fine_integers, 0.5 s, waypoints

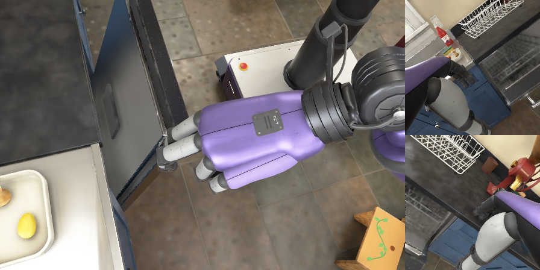R 867 -274 944, -1 0 -100, 100 0 -1, 168, tips 26 -18 216, 37 182 218, 7 183 219, -22 184 213, -49 181 180. L 738 466 915, 12 -8 -99, -99 10 -13, 136, tips 27 1 219, 41 -160 219, 11 -163 219, -17 -70 116, -37 -68 104. Camera 891 655 1504, -23 -35 -91, -95 30 12
86733,-27368,94449,-22188,-22203,89,16800,2614,-1849,21619,3689,18234,21832,692,18310,21929,-2194,18379,21282,-4906,18073,18004,73764,46552,91452,-20797,23000,-2195,13637,2655,142,21946,4104,-15966,21930,1087,-16263,21914,-1744,-6999,11585,-3748,-6825,10445

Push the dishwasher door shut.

86701,-27419,94455,-22224,-22208,27,16800,2613,-1849,21619,3689,18233,21832,691,18309,21930,-2195,18379,21282,-4907,18072,18004,68011,39065,86184,-20436,22657,-6928,9917,2650,-1484,21773,4101,-13614,21941,1083,-13869,21917,-1751,-6994,11595,-3645,-6808,10456
